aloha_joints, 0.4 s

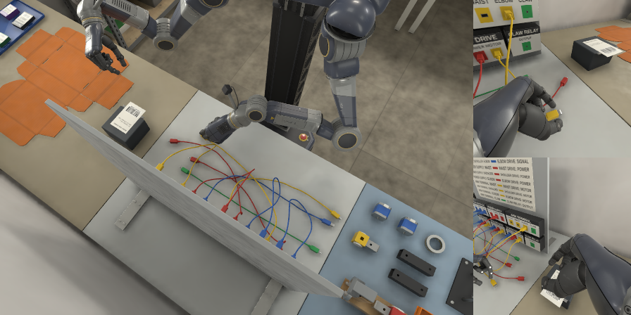R joints 63 47 -12 90 81 -115 -6, 415 -368 271, -1 62 -79, 96 24 17, 12, tips 15 28 124, 15 66 126, 6 44 74, -10 40 66, -22 39 59. L joints 46 33 -105 110 15 -51 73, 368 -89 57, -13 -59 -80, -98 21 0, 12, tips 15 -28 124, 16 -66 126, 7 -44 74, -10 -40 66, -21 -39 60. Torso joints 530. Base. Camera 743 310 1056, -31 -23 -92, -54 84 -3
[0.807, 0.575, -1.840, 1.926, 0.266, -0.889, 1.269, 0.12, 0.015, -0.028, 0.124, 0.016, -0.066, 0.126, 0.007, -0.044, 0.074, -0.010, -0.040, 0.066, -0.021, -0.039, 0.060, 1.092, 0.815, -0.201, 1.567, 1.414, -2.002, -0.113, 0.13, 0.015, 0.028, 0.124, 0.015, 0.066, 0.126, 0.006, 0.044, 0.074, -0.010, 0.040, 0.066, -0.022, 0.039, 0.059, 0.530, 0.000, 0.000, 0.000]

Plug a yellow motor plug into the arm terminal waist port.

[0.816, 0.581, -1.845, 1.929, 0.273, -0.886, 1.266, 0.13, 0.014, -0.028, 0.124, 0.015, -0.066, 0.126, 0.007, -0.044, 0.074, -0.010, -0.040, 0.066, -0.022, -0.039, 0.060, 1.092, 0.815, -0.201, 1.567, 1.414, -2.002, -0.113, 0.12, 0.015, 0.028, 0.125, 0.015, 0.066, 0.126, 0.006, 0.044, 0.074, -0.010, 0.040, 0.066, -0.021, 0.039, 0.059, 0.530, 0.000, 0.000, 0.000]
